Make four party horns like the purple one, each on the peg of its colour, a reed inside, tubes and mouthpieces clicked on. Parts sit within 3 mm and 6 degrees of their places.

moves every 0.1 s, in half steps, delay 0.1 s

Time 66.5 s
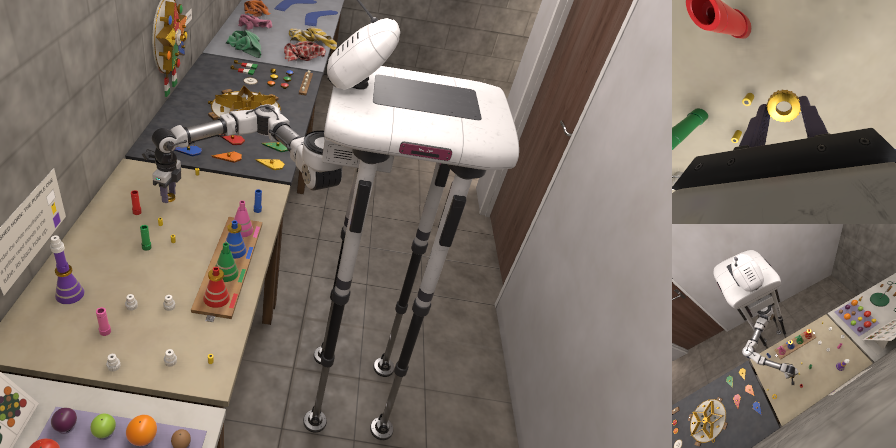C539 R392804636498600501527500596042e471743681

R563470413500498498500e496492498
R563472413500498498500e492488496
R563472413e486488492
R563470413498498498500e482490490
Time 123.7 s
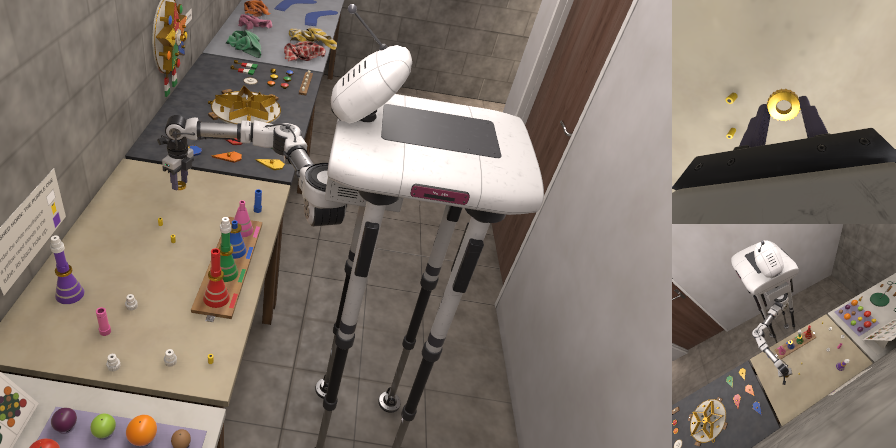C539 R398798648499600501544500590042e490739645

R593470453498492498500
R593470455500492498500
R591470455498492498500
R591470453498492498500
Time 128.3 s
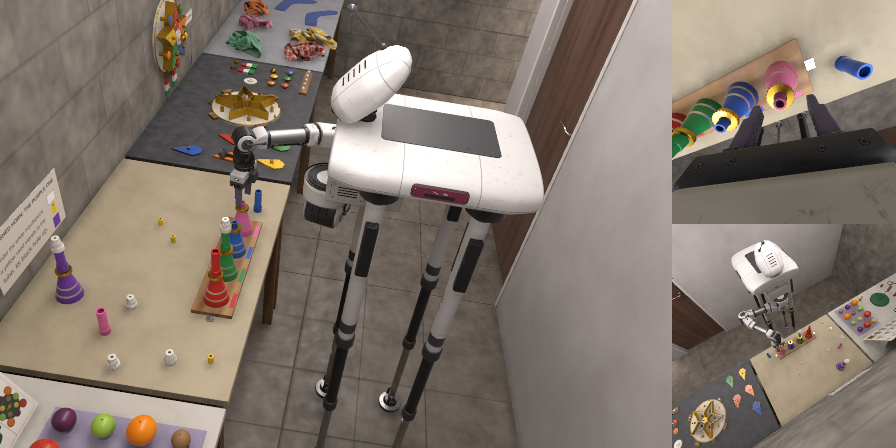C539 R457786622500600500530500595061e544733648

R527506588500514500500
R527516586500514500500
R525526582502514500500
R523530578502512500500
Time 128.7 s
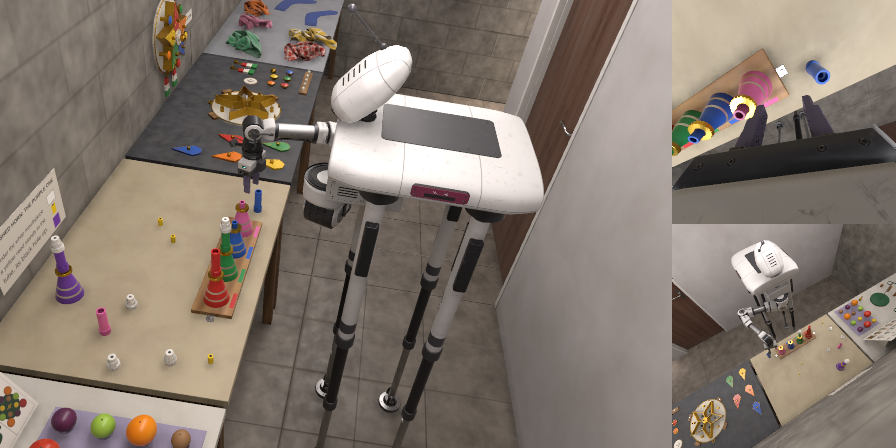C539 R463786641500600500539500592050e553734646

R519532564502510500500
R513530544500508500500
R506526522
R502522508
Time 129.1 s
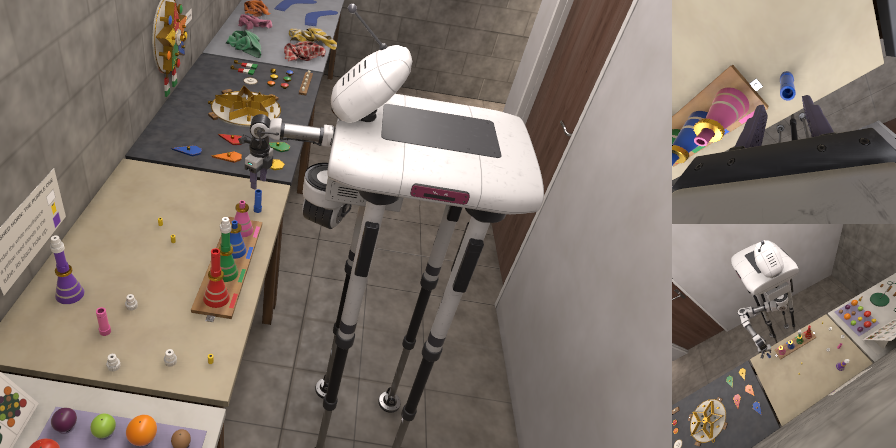C539 R467792654500600500547500589050e557738644

R500514500
hold
hold
hold
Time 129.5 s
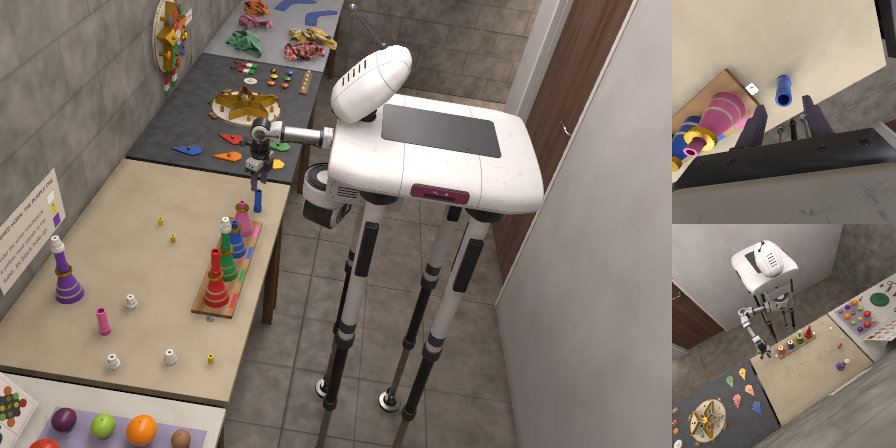C539 R467795655500600500547500588050e557739644

R500522500
R500542500e504532498
R500550500e504532498
R500544500502500500460e504524498
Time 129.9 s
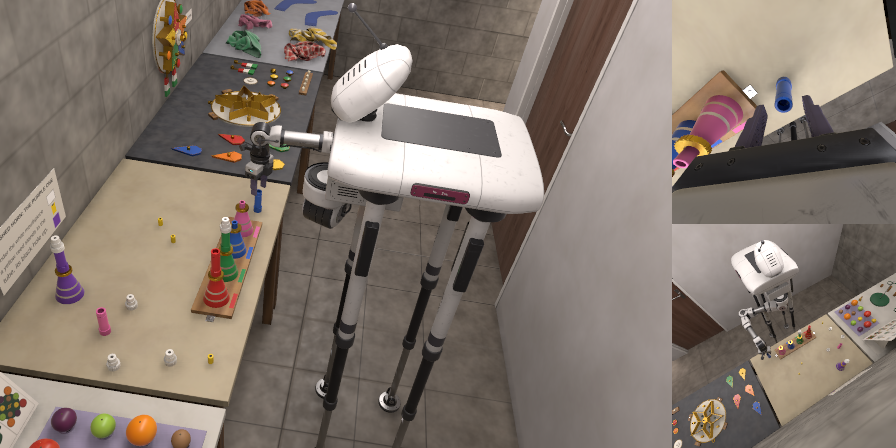C539 R467801655500600500547500588050e557742644

R500532500502500500460e498516500
R500518498500500500460
R500508500
R500502500500500500470
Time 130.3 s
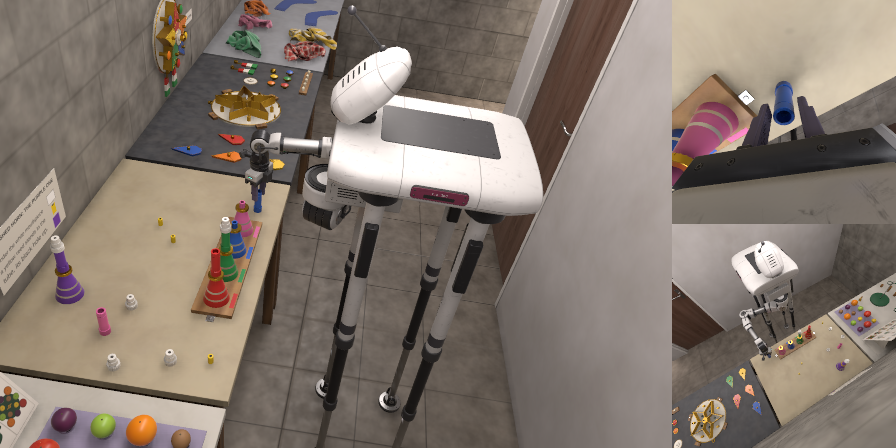C539 R467807655500600501547499588037e557746644

hold
R500502500500500500490
R500502500500500500490
R500502500500500500490
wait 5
R500476498
R498448494
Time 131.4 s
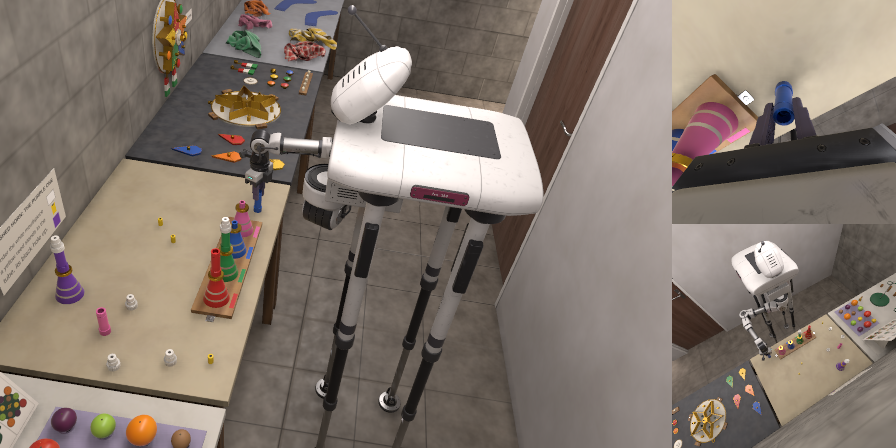C539 R467807655500600501547499588025e557746644

R492426478500498500500
R487418458500496500500
R481414446500494500500
R481412442498494500500
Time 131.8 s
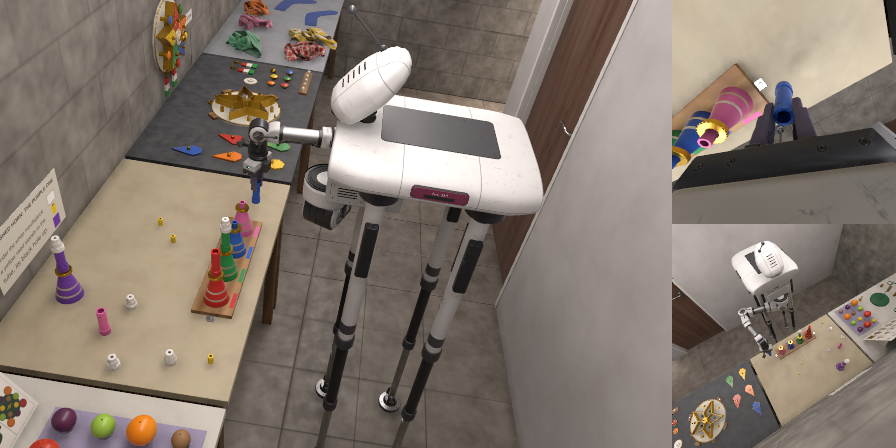C539 R465791649500600501545499589025e556738644

R479412438498494500500
R479416436
R479430436500496500500
R479446434500494500500
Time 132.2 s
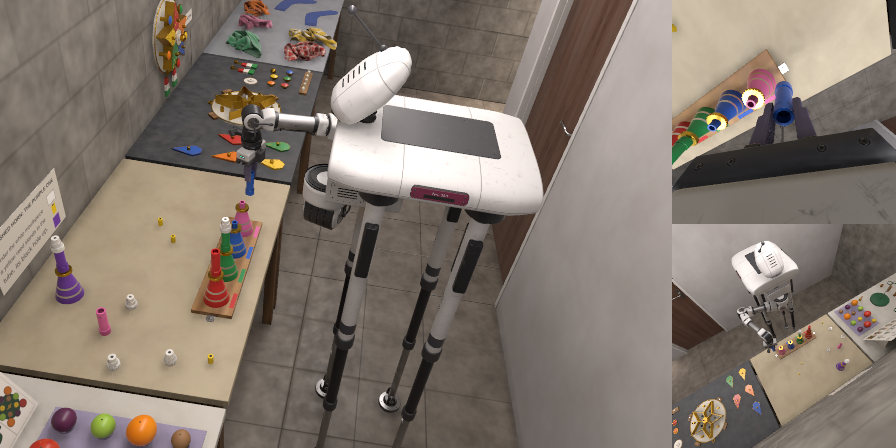C539 R461772635499600501542499591025e551728646

R475464428500492500500
R471478418498492500500
R469488406498492500500
R467496400500492500500
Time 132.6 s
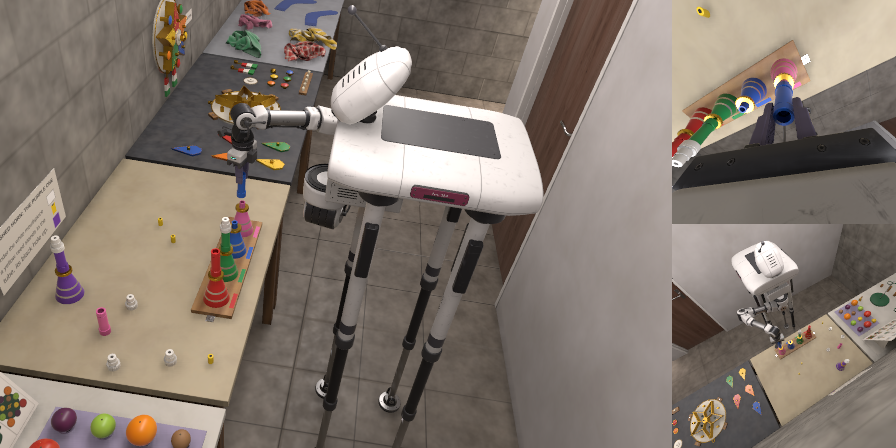C539 R455765618499600500537500593025e542722647

R469500406500492500500
R473502416498492500500
R483504436498494500500
R495510456
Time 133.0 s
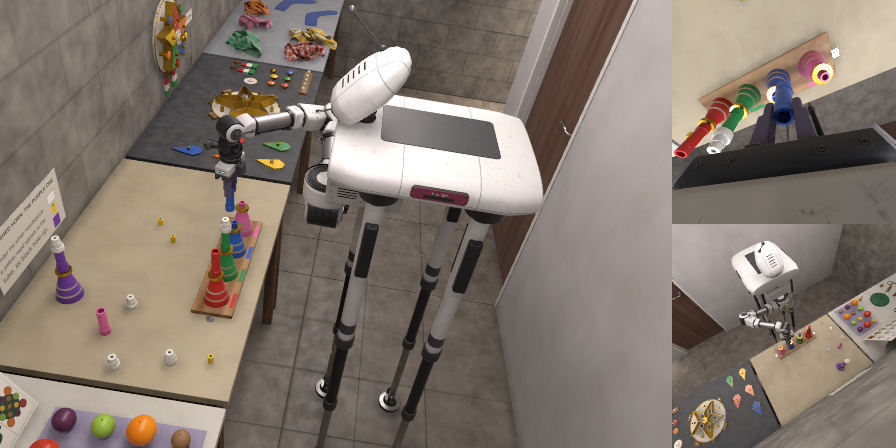C539 R449765599500600501531499595025e526717648

R506514476
R512516488
R510510496
Re502494502
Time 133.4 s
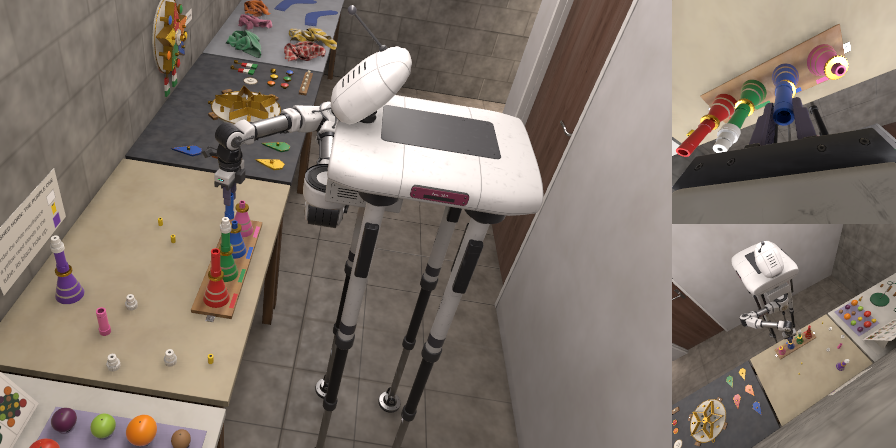C539 R450768594499600500531500595025e522717648

hold
hold
hold
hold
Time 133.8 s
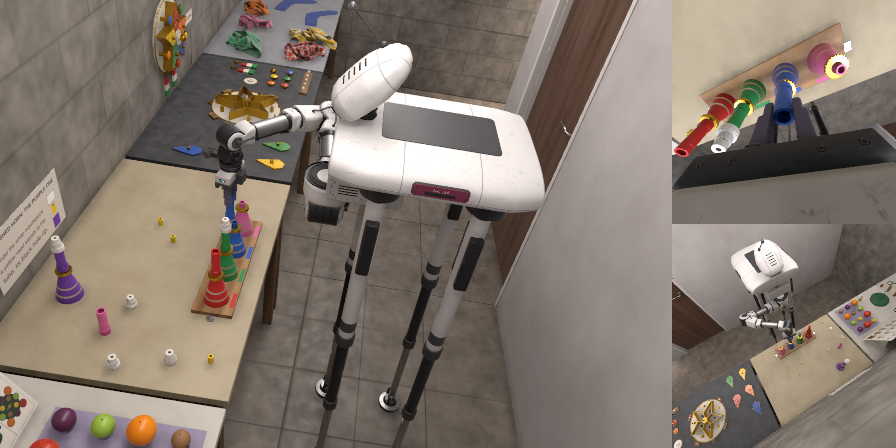C539 R450768594499600500531500595025e522717649

hold
hold
hold
R500500502
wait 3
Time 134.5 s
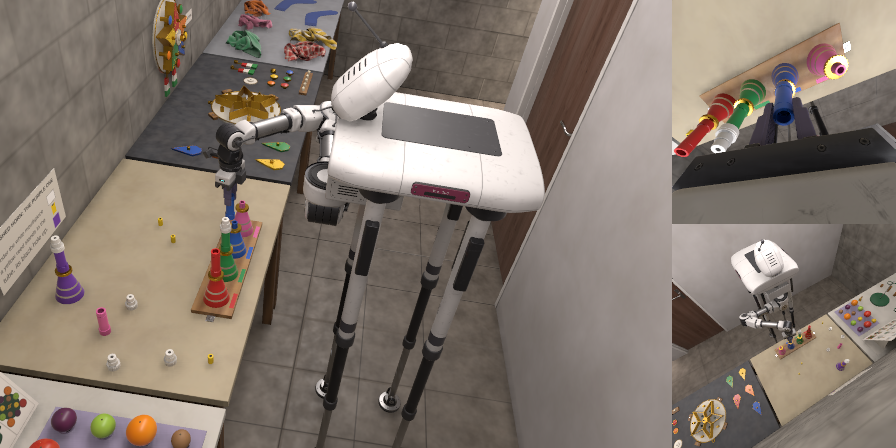C539 R450768594499600500531500595025e523717649

R512506496
R524512494
R522514494
R510514496
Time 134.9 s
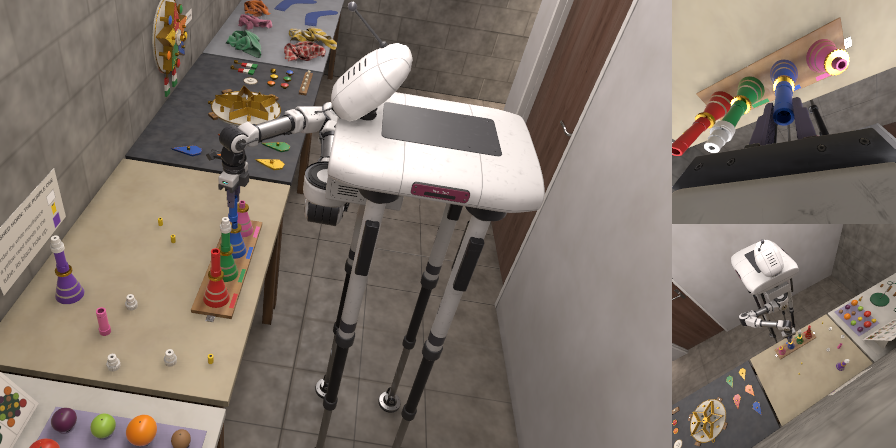C539 R452770594499600500531500595025e525718649

R504516498
R500514500
hold
R500502500
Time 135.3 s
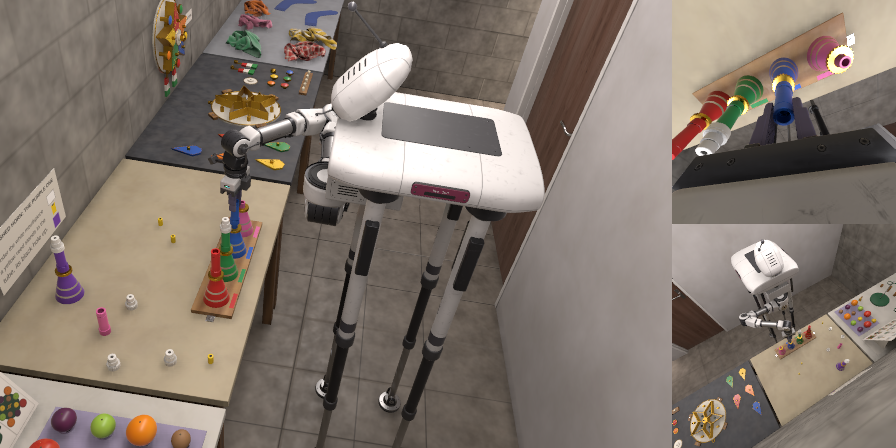C539 R454773593499600500531500595025e525719649

hold
hold
R500508500
R500518500
R500522500
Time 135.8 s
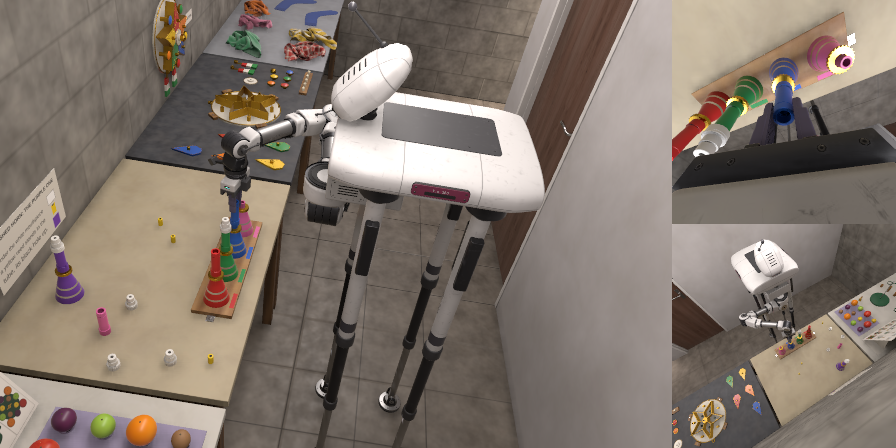C539 R454774593500600500531500595025e525720649

R500522500
R500520500
R500520500
R500522502
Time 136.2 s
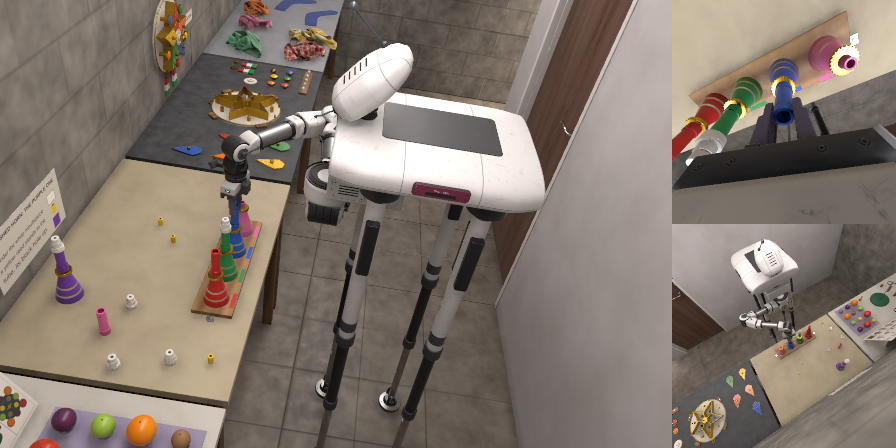C539 R454777593499600500531500595025e525721649

R500520502
R500510500
R500500500
R500490500
R500484500
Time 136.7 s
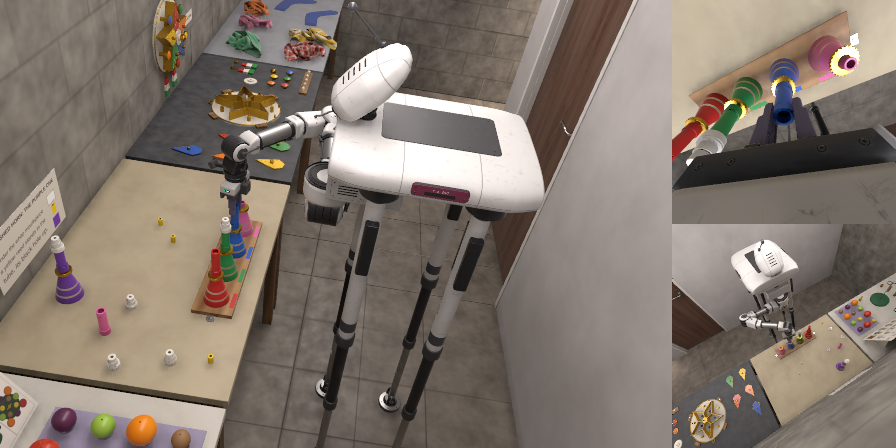C539 R454777593500600500531500595025e525721649

R502486500
hold
hold
hold
R498506502
